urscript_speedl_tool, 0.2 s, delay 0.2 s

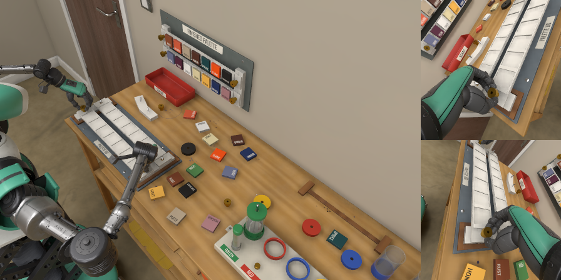R -245 984 782, 1 100 -1, -27 1 96, 13, tips 13 33 123, 23 64 125, 6 58 123, -10 42 56, -22 42 51. L -560 983 1113, -1 100 -1, -100 -1 -9, 16, tips 15 -33 123, 24 -64 125, 5 -63 125, -10 -42 56, -22 -42 51. Base. Camera 1042, -1 73 68, 100 1 0

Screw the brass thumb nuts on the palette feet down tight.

speedl(in_tool([0.000, -0.004, 0.004, 0.01, 0.03, 1.80]), a=5) # right
rq_move(255) # right
set_thumb([0.000, 0.000, 0.000]) # right
set_index([0.000, 0.000, 0.000]) # right
set_middle([0.001, -0.009, -0.007]) # right
set_ring([0.000, 0.000, 0.000]) # right
set_little([0.000, 0.000, 0.000]) # right
speedl(in_tool([-0.003, -0.004, -0.002, -0.02, 0.01, 1.83]), a=5) # left
rq_move(252) # left
set_thumb([-0.004, 0.006, 0.001]) # left
set_index([0.001, -0.006, 0.001]) # left
set_middle([0.005, -0.005, 0.001]) # left
set_ring([0.000, 0.000, 0.000]) # left
set_little([0.000, 0.000, 0.000]) # left
set_base([0.000, 0.000, 0.00])
